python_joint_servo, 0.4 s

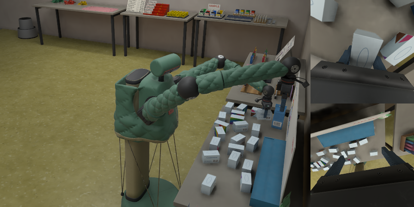R joints 139 31 -125 66 -51 102 26, 860 -306 595, 0 0 -100, 0 -100 0, 110. L joints 113 67 -122 100 -84 78 -131, 756 519 94, 0 0 -100, -33 95 0, 54. Torso joints 603. Base. Camera 826 -1901 1334, -35 82 -46, 92 39 1
right.servo_j([2.431, 0.547, -2.180, 1.159, -0.898, 1.774, 0.458])
right.gripper.move(0.110)
left.servo_j([1.968, 1.165, -2.126, 1.739, -1.458, 1.354, -2.289])
left.gripper.move(0.054)
torso.move(0.603)
base.move(0.000, 0.000, 0.000)

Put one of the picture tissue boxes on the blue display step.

right.servo_j([2.585, 0.682, -2.175, 1.442, -0.862, 1.790, 0.602])
left.servo_j([2.013, 1.110, -2.101, 1.781, -1.417, 1.398, -2.052])
left.gripper.move(0.053)
torso.move(0.602)
base.move(0.000, 0.000, 0.001)
